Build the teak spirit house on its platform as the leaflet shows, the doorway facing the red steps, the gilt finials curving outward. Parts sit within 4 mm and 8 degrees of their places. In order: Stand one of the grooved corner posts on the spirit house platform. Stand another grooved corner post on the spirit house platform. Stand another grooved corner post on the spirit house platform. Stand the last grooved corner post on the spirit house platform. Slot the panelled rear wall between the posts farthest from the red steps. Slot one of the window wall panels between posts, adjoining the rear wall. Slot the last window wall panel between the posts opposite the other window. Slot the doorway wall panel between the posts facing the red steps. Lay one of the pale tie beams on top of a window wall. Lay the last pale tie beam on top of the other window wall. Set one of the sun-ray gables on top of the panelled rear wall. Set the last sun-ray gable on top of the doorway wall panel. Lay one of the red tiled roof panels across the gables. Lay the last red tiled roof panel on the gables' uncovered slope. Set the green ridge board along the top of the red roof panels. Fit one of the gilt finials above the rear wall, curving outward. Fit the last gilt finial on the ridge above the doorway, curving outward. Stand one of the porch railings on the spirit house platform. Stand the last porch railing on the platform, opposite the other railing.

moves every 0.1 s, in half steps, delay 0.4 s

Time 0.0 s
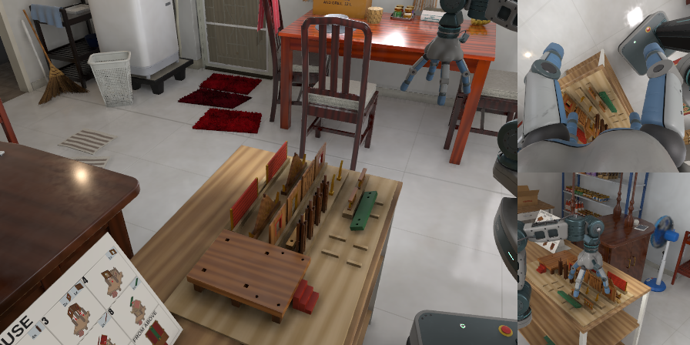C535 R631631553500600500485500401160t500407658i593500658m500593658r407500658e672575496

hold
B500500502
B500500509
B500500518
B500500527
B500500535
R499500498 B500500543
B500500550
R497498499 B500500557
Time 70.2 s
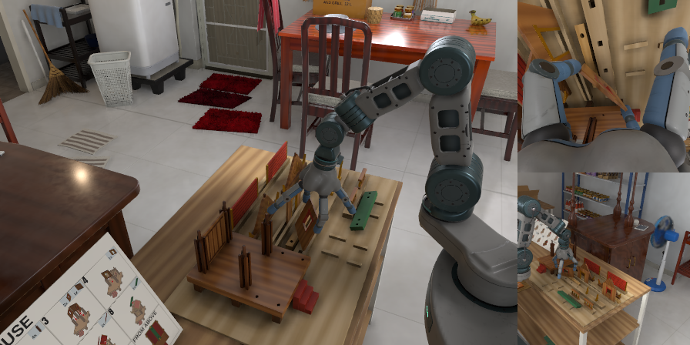C535 R530685471486599499515501401105t500438657i616500645m500562657r384500645e588574449

R500482500t500505500i508500493m500495500r492500493
Rt500505500m500495500
Rt500505500m500495500
R500500500t500505500m500495500
Rt500505500m500495500
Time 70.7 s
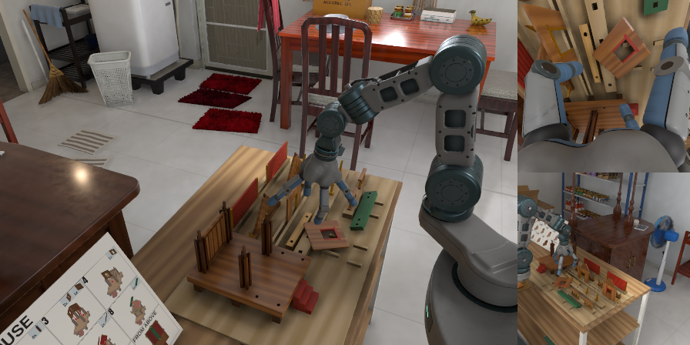C535 R530679471486599499515501401096t500442657i616500645m500557657r384500645e593573447

Rt500505500m500495500
Rt500505500m500495500
Rt500505500m500495500
Rt500505500m500495500
Rt500505500m500495500
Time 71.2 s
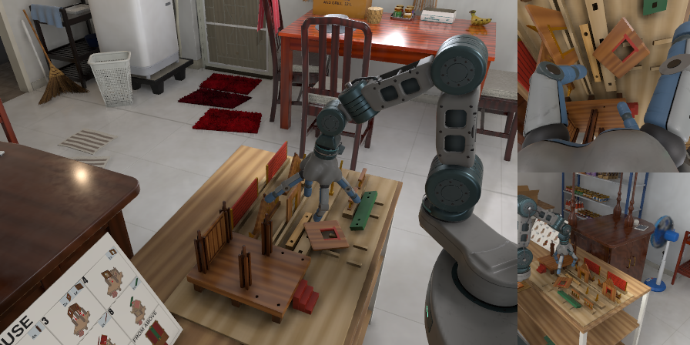C535 R530678471486599499515501401081t500450657i624500638m500550657r376500638e593573447

Rt500505500m500495500
Rt500505500m500495500
Rt500505500m500495500
Rt500505500m500495500
Rt500505500m500495500
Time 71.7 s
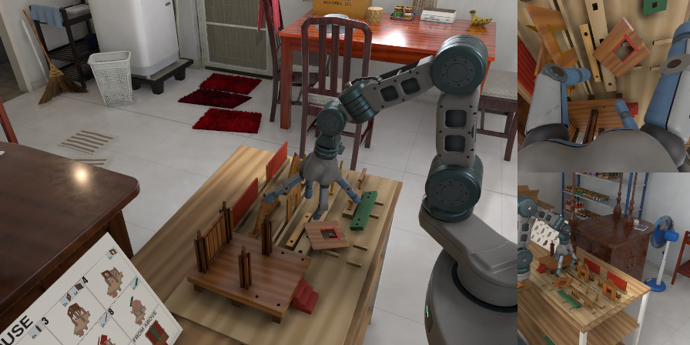C535 R530678471486599499515501401067t500457657i624500638m500543657r376500638e593573447

Rt500505500m500495500
Rt500505500m500495500
Rt500505500m500495500
Rt500505500m500495500
Rt500505500m500495500
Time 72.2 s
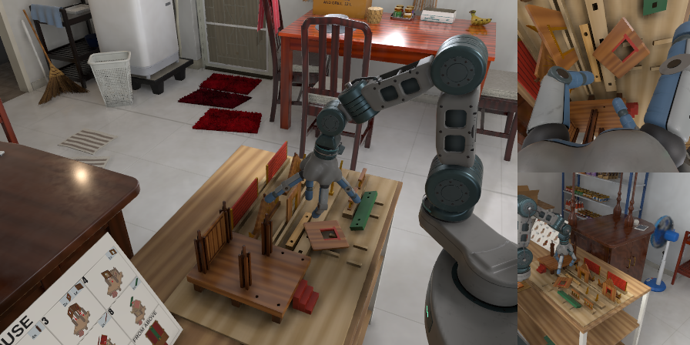C535 R530678471486599499515501401052t500465657i624500638m500536657r376500638e593573447

Rt500505500m500495500
Rt500505500m500495500
Rt500505500m500495500
Rt500505500m500495500
Rt500505500m500495500
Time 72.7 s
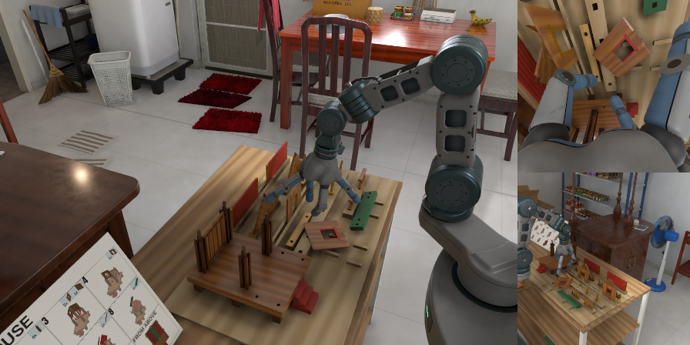C535 R530678471486599499515501401037t500473657i624500638m500529657r376500638e593573447

Rt500505500m500495500
Rt500505500m500495500
Rt500505500m500495500
Rt500505500m500495500
Rt500505500m500495500
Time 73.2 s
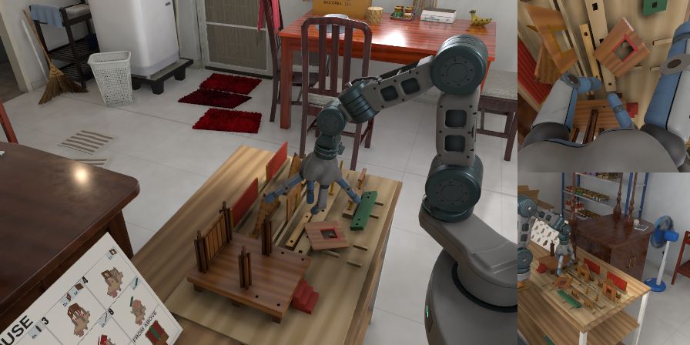C535 R530678471486599499515501401022t500481658i624500638m500522657r376500638e593573447

Rt500505500m500495500
Rt500505500m500495500
Rt500504500m500496500
Rt500493504i497500503m500507504r503500503
Rt500470509i488500510m500533509r512500510
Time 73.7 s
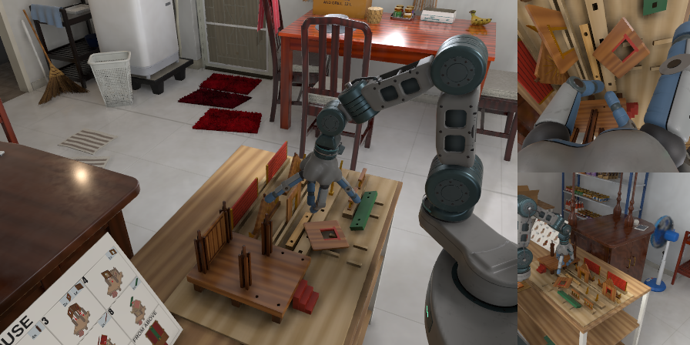C535 R530678471486599499515501401008t500488658i624500638m500515658r376500638e593573447

Rt500438506i477500516m500553507r523500516
Rt500435499i478500514m500566498r524500515
Rt500445492i481500511m500553493r520500511
Ri488500506m500536492
Rt500486495r506500503
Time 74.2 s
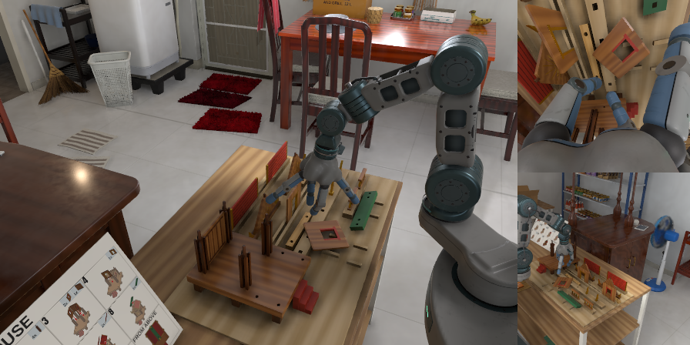C535 R530678471486599499515501401036t500474665i618500643m500528664r382500643e593573447

Rm500508497r503500501
R500498500t500503499i493500501m500498499r506500501
R501484506500506500500t500511499i487500500m500489499r513500500
R502468514500514500500
R506460532501522497500t500510499i490500499m500490499r510500499
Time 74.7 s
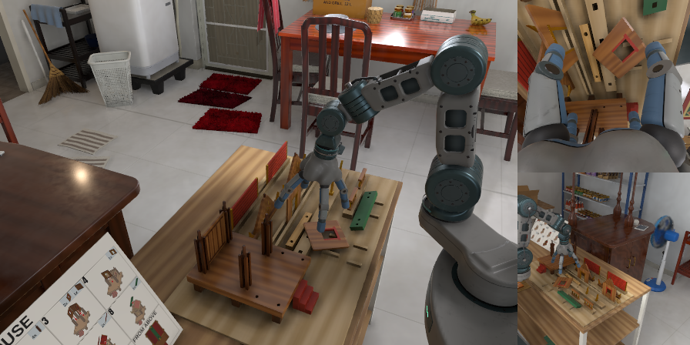C535 R530678471486599499515501401160t500407658i595500657m500592659r406500657e593573447

R508458551502530495500t500512500i489500500m500490500r510500500
R510468564503532492500t500513500i489500500m500489500r511500500
R512480569503532492500t500513500i488500500m500488500r512500500
R512490574503532492500t500512500i489500500m500489500r511500500
R513496576502532495500t500512500i489500500m500489500r511500500
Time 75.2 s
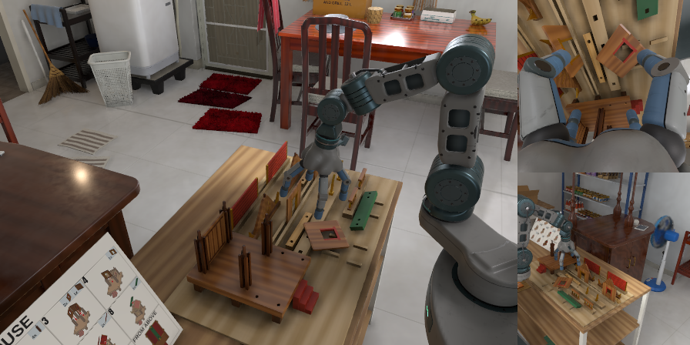C535 R531671476487599501502502400141t500420657i580500658m500580658r420500658e596572446

R513500576500532496500t500512500i489500500m500489500r511500500
R513502576499532498500t500512500i489500500m500489500r511500500
R513504576497532499500t500512500i488500500m500488500r512500500
R513504576497532499500t500512500i488500500m500488500r512500500
R512506574497534499500t500512500i488500500m500488500r512500500
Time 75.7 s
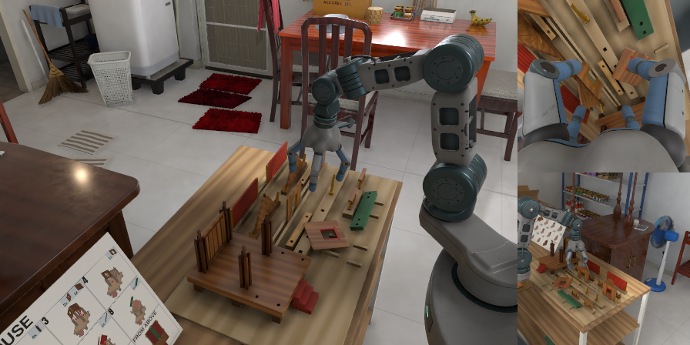C535 R535667495494600505473504404105t500440657i564500658m500564658r436500658e592573451

R512508574497534499500t500512500i488500500m500488500r512500500
R515508575497534499500t500512500i487500500m500487500r513500500
R515508575497534499500t500512500i487500500m500487500r513500500
R512510574499532498500t500505500i487500500m500487500r513500500
R512514574499532498500t500505500i488500500m500488500r512500500
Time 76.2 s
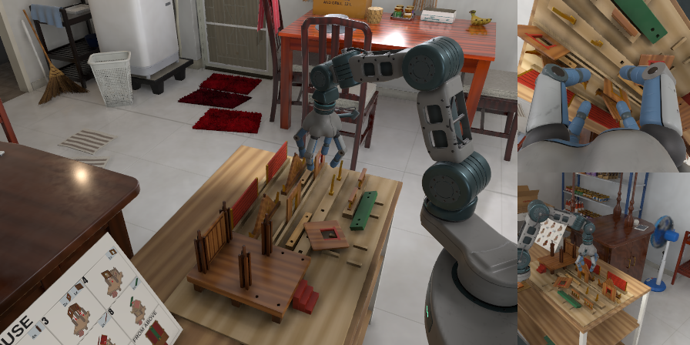C535 R538668516497600503444501417069t500459657i547500658m500547658r453500658e586578462

R512516574499534498500t500504499i495500498m500495498r505500498
R514516573500534500500t500503500i496500500m500496500r504500500
R512520569500532500500t500504498i493500497m500493497r507500497
R513522565500530500500t500500501i498500500m500498500r502500500
R511526557500526500500t500504499i495500498m500495498r505500498
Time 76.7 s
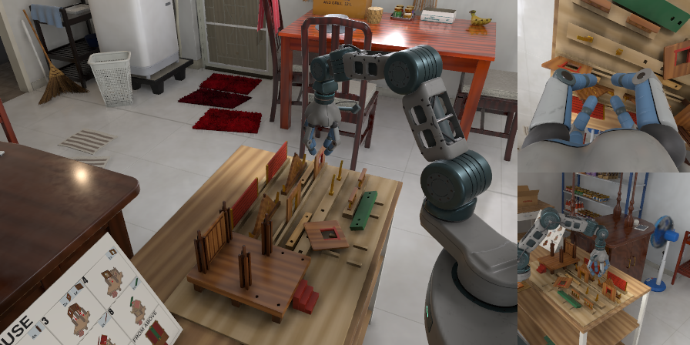C535 R542671536500600501422500438038t500472658i529500658m500529658r471500658e582586476

R508530545500520500500t500499501i502500501m500502501r498500501
R503534530500512500500
R500538515503506501500
R501540506m500501501r499500501
R501538502
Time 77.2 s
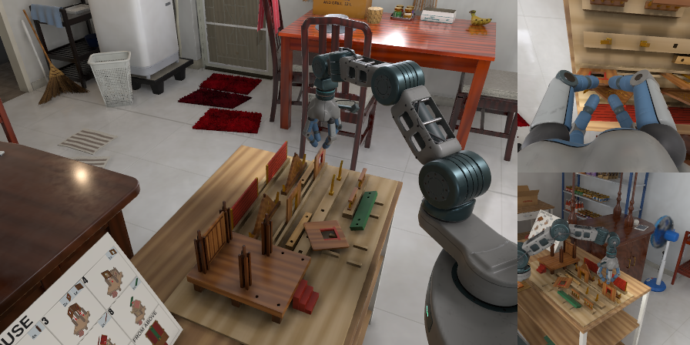C535 R546677553500600499408500462029t500476657i524500656m500524656r476500656e579600489

R500526500500500500500
hold
hold
hold
hold
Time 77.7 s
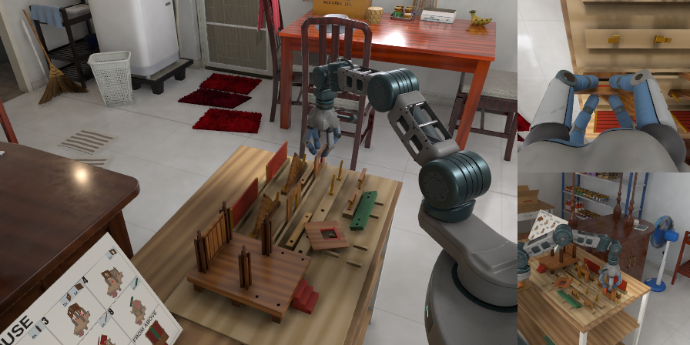C535 R546687556500600500406500466033t500475657i526500657m500526657r474500657e578606493

Rt500505500i496500500m500495500r505500500
hold
Rt500505500m500495500r505500500
Rt500505500i496500500m500495500r505500500
Rt500505500i496500500m500495500r505500500
Rt500505500i496500500m500495500r505500500
Rt500505500i496500500m500495500r505500500
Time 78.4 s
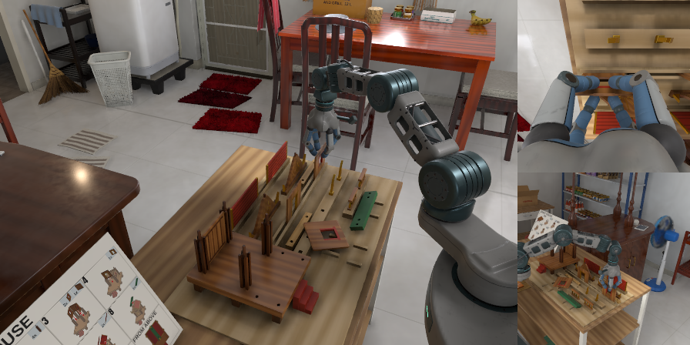C535 R546688556500600500406500466026t500478658i524500657m500523658r477500658e578606493

Rt500505500i496500501m500495500r505500500
Rt500500499i496500501m500497500r500500499
Rt500499499i495500500m500500499r500500499
Rt500505498i496500498m500495497r506500497
Rt500511496i489500494m500486493r515500494
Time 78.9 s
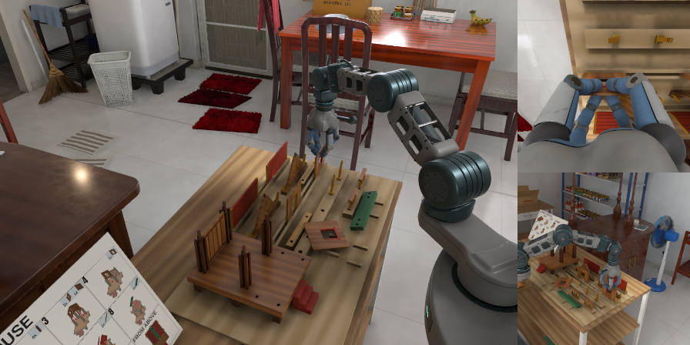C535 R546688556500600500406500466013t500484658i518500657m500517658r483500658e578606493

Rt500516492i481500488m500478488r523500488
Rt500516491i479500486m500476486r524500486
R500492500i480500487
R500476500t500515492i481500488m500478487
R497458495
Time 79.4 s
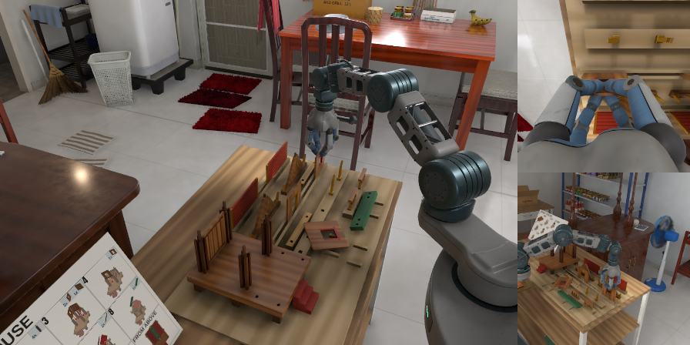C535 R546688556500600500406500466009t500487658i514500657m500514657r485500658e578606493

R491446486500496500500
R480440467500488500500
R468438440500478500500
R455438417500472500500
R448442407499468498500
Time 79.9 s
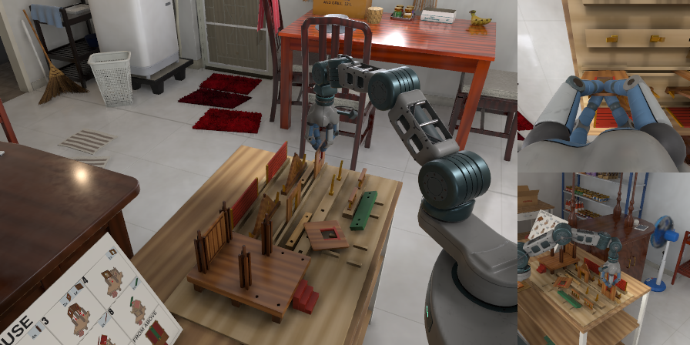C535 R546681555500600500406500466007t500487657i513500656m500514657r486500657e578605492

R445448402499466498500
R444454400497466499500
R444454400497464499500e496468444
R444456400500464500500e495474447
R444458400500466500500e493476448
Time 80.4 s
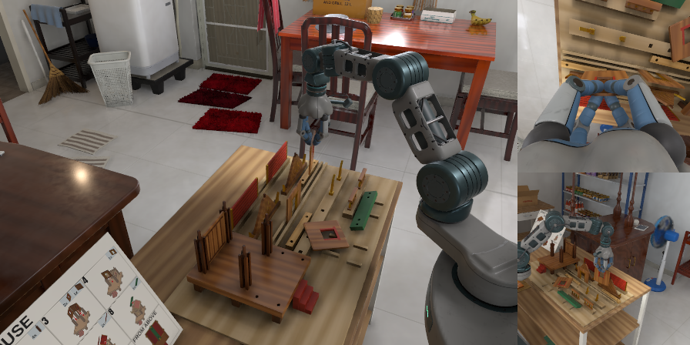C535 R535665536500600501417500445007t500487657i513500656m500513657r486500657e576591479

R443458396497466499500e488480450
R442458399497464499500
R444460398497464499500
R444460398498466501500
R442460399500468500500m499478487
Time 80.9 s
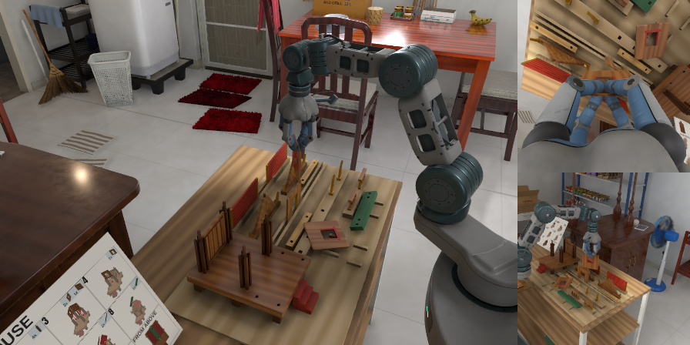C535 R520654509500600501439501421007t500487657i513500656m500513657r486500657e575582463

R444460400500468500500m499478487
R444460398500466500500m499478487
R444460400500466500500m499478487e466510470
R442462399499466498500m498478487e458516471
R442466399499466498500m498478487e453514465
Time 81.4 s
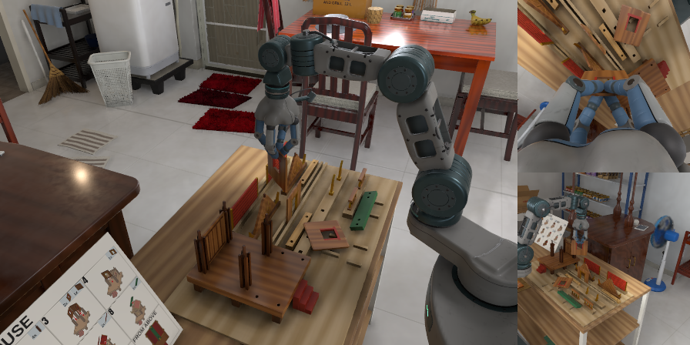C535 R504643482500600500467500406007t500487657i513500656m500513657r486500657e569578451

R441470397500466500500m498478487e447514457
R441476393498466501500m498478487e444518451
R441484393498466501500m498478487
R444500398500466500500m498478487
R449520409500468500500m498478487
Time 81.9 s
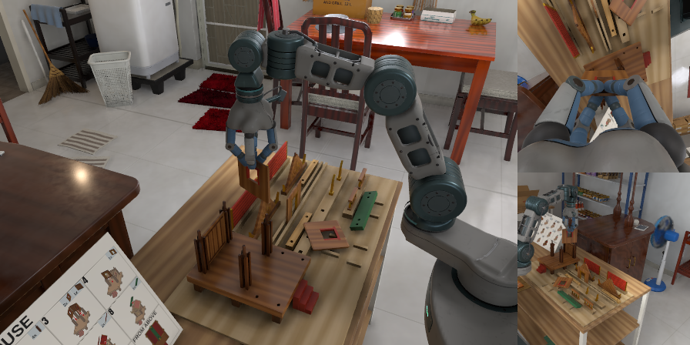C535 R489632455500600500498500400007t500487657i513500656m500513657r486500657e559580441

R461532430500474500500m498478487
R478536462501486502500m498478487
R491528486499494503500m498478487
R499514498t499515492m498478487
Rt499515492m498478487
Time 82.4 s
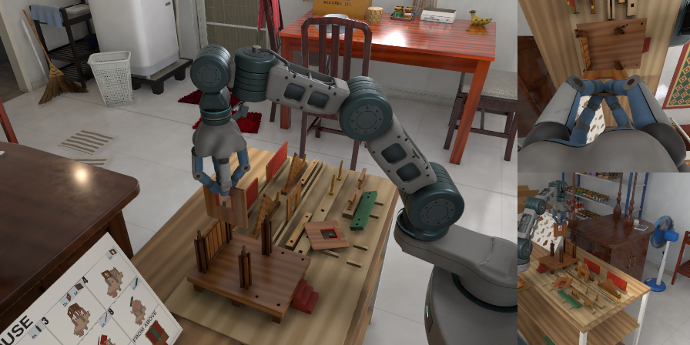C535 R474633428501600500529500404007t500487657i513500656m500513657r486500657e544586428

Rt499515492m498478487
Rt499515492m498478487
Rt499515492m498478487
R500500500t499515492m498478487
R498512501500502500500t499515492m497478487
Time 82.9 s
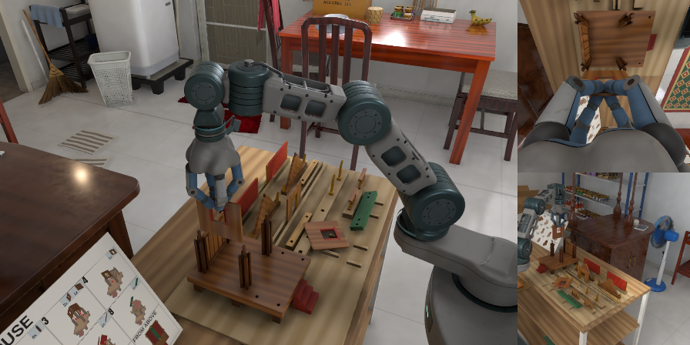C535 R472637425500600500533500406007t500487657i513500656m500513657r486500657e543587426

R496526500500504500500t499515492m497478487
R496536500500504500500t499515492i481499489m497478487r523499486
R498538501t499515492i481499489m497478487r523499486
R500534500t499515492i481499489m497478487r523499486e507494501
R503532501t499515492i481499489m497478487r523499486e504488500
R502538499t499515492i481499489m497478487r523499486e504496503
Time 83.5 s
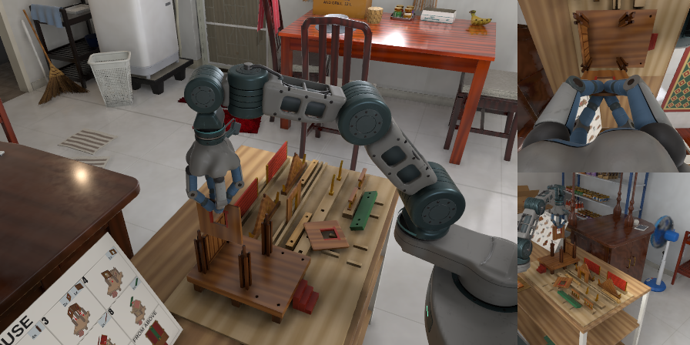C535 R471640425500600500532500405007t500487657i513500656m500513657r486500657e543587426

R503548501t499515492i481499489m497478487r523499486e503502505
R504562503t499515492i481499489m497478487r523499486e501504506
R502572499t499515492i481499489m497478487r523499486e498508505
R502572499t499515492i481499489m497478487r523499486
R502566499t499515492i481499489m497478487r523499486
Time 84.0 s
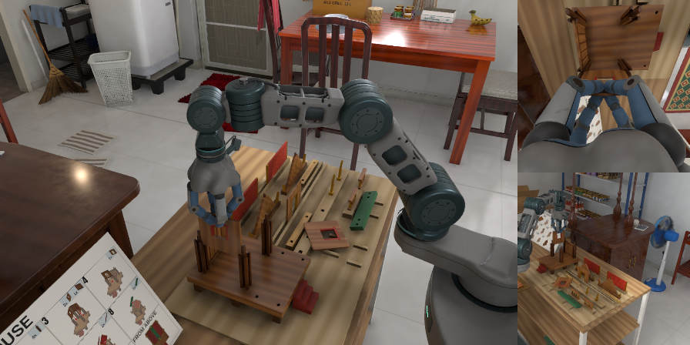C535 R471650425500600500531500405007t500487657i513500656m500513657r486500657e543587426

R501548502t499515492i481499489m497478487r523499486
R500532500t499515492i481499489m497478487r523499486
R500516500t499515492i481499489m497478487r523499486
Rt499515492i481499489m497478487r523499486
Rt499515492i481499489m497478487r523499486
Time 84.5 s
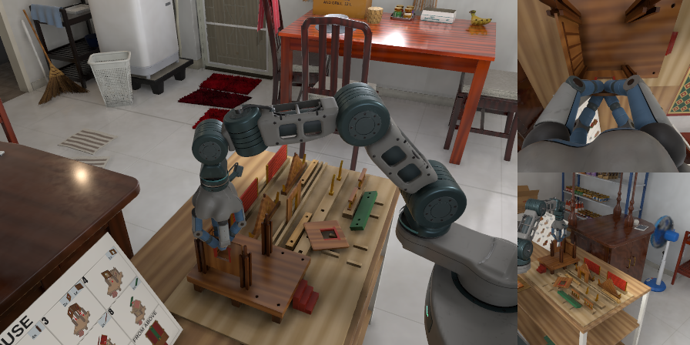C535 R472668425500600500531500405007t500487657i513500656m500513657r486500657e543589428

Rt499515492i481499489m497478487r523499486
Rt499512494i485499491m497482490r519499489
Rt500505498i494500497m499493497r507500497
Rt500499500i501500500m500501500r499500500
Rt500497500i503500500m500503500r497500500
Rt500495500i505500500m500505500r495500500
Rt500488499i512500500m500512499r489500499
Rt500487499i514500500m500512499r488500499
Rt500492500i507500501m500507500r493500500
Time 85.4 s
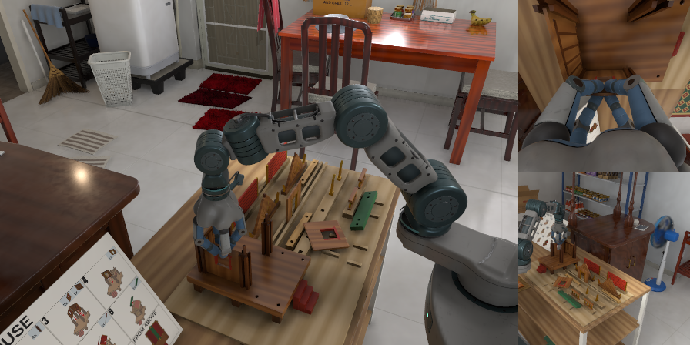C535 R472673425500600500531500405009t500486658i515500657m500514658r485500658e542590428

Rt500498500r498500500
Rt500501501
R500498500m500499500
R500490500
R500478500i499500500
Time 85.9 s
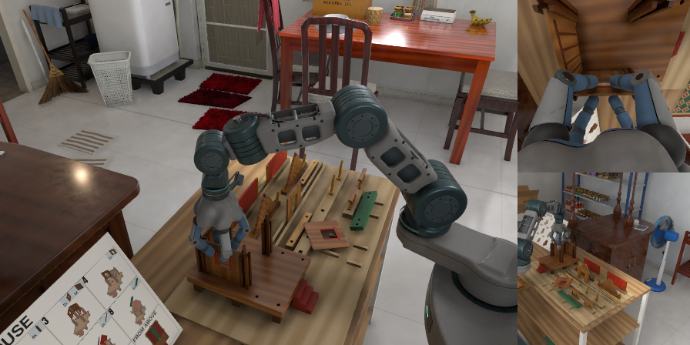C535 R472673425500600500531500405035t500473657i528500657m500527657r473500657e542590428

R500472500
R502474499
R500484500
R500494500
hold
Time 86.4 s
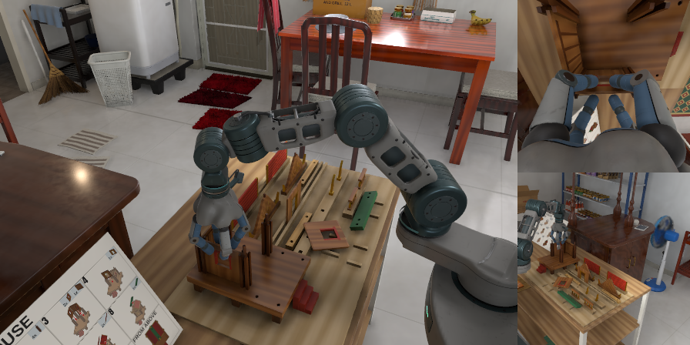C535 R472670425500600500531500405033t500474658i527500658m500526657r474500657e542590428

hold
R506482504
R518466509
R543460522
R566466533500502500500
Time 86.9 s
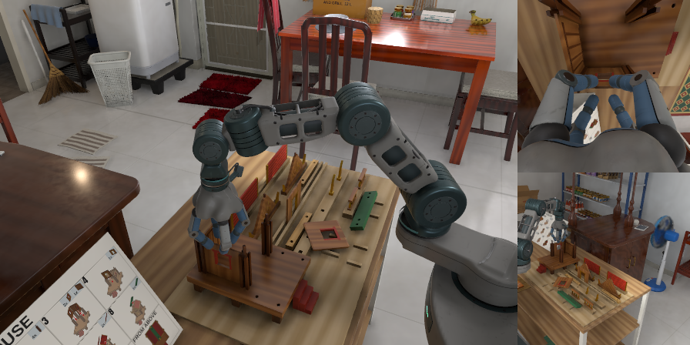C535 R472667425500600500531500405033t500474658i526500658m500526657r474500657e543589427

R577474541501504502500
R582486543
R582496543501502502500
R582502543501502502500
R581508546501502502500
